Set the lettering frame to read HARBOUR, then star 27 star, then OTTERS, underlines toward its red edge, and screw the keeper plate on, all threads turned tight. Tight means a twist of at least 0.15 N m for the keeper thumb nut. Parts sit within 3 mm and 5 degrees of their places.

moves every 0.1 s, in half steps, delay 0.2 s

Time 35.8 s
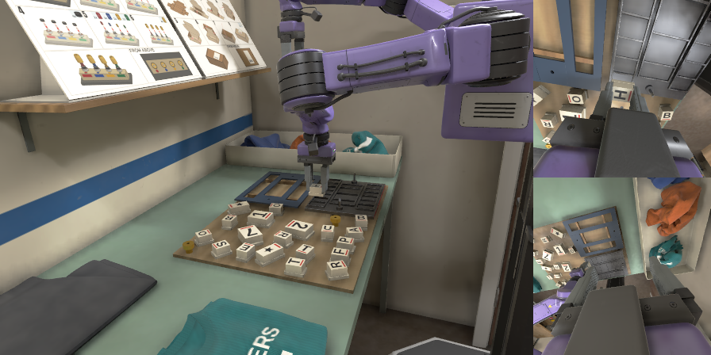C519 R518516564501600499543500590094e601469566 L529596493500600501592500461033e515514414

hold
hold
L500516500
L499532498498502501500
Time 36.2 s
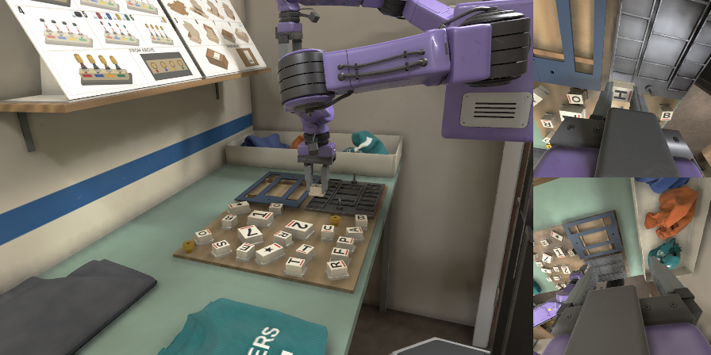C519 R517516565500600500543500590094e601469566 L529596492500600501592500461033e515514414

L499542498
L499538498
L499532498500500500500
L500524500
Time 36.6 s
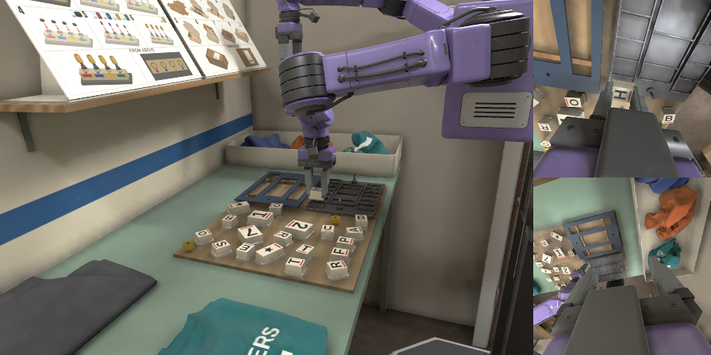C519 R517516565500600500543500590094e601469566 L529601492500600500592500461033e516516415

hold
hold
hold
hold
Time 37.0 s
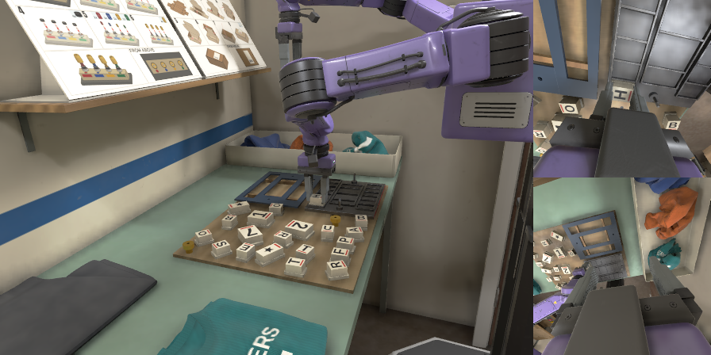C519 R517516565500600500543500590094e601469566 L529604492500600500592500461033e516518415

L502502499500500500510
L500502500500500500509
hold
L500500500
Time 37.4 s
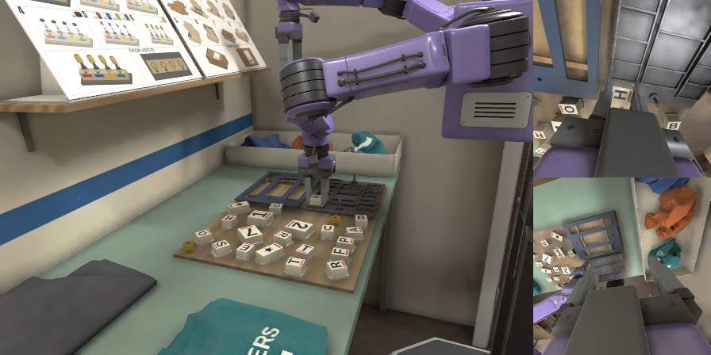C519 R517516565500600500543500590094e601469566 L529604492500600500592500461043e516518416

L500496500
L502476499e498494494
L501456497e496482489
L504452488500498500500
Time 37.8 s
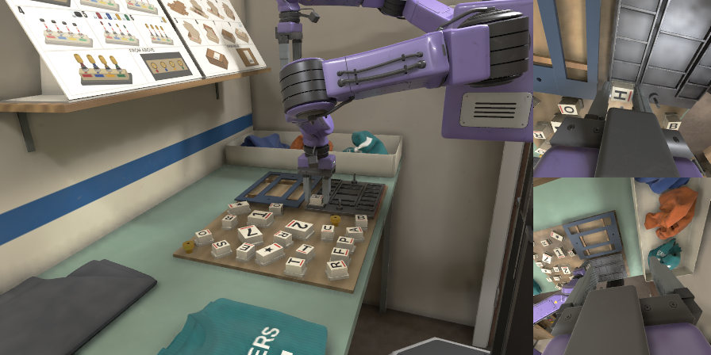C519 R517516565500600500543500590094e601469566 L529604492500600500592500461042e516518415

L508462476500494500500
L518478448500488500500
L528486423500480500500
L537494391500474500500e497484405
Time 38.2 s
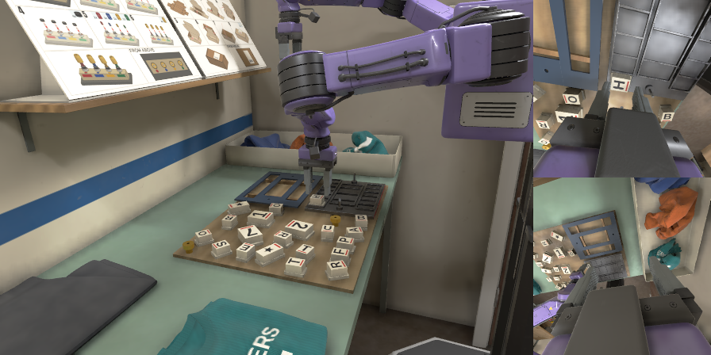C519 R517516565500600500543500590094e601469566 L530597489500600500593500463042e515514411

L546496369500468500500e505488385
L553500355499464498500e514494370
L555500352499464498500e524490368
L552506362497466499500e532498376
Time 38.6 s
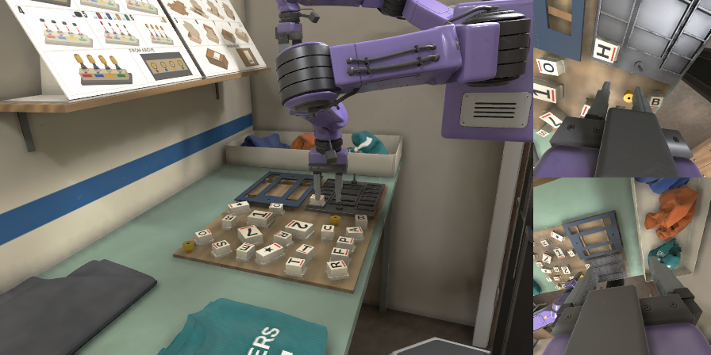C519 R517516565500600500543500590094e601469566 L536597470500600501598501478042e515512394

L546510379497470499500
L536518409498478501500
L525522437500484500500
L514520465
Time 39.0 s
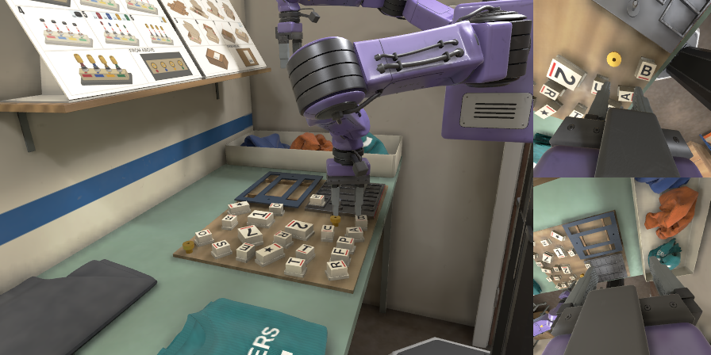C519 R517516565500600500543500590094e601469566 L543598451500600501600500495042e520511376

hold
hold
hold
hold
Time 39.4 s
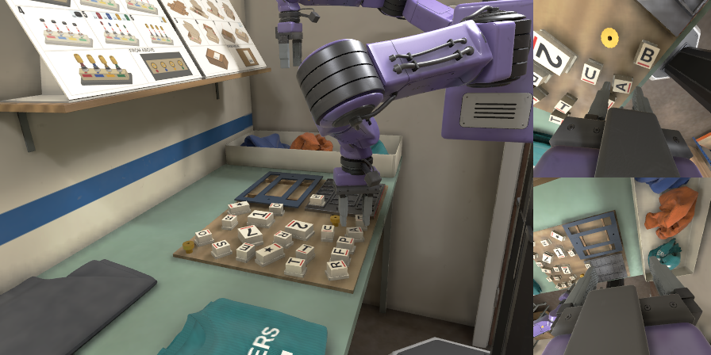C519 R517516565500600500543500590094e601469566 L545600446500600501600500499042e522513372

L500518500
L500534500
L502542499
L502536499
L499524498
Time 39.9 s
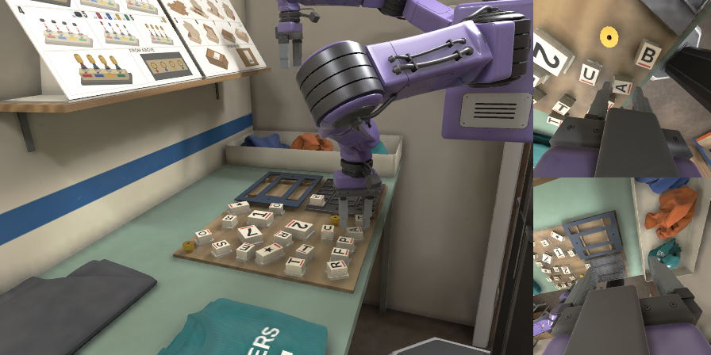C519 R517516565500600500543500590094e601469566 L545603446500600501600500499042e522514373

hold
L500504500
hold
hold
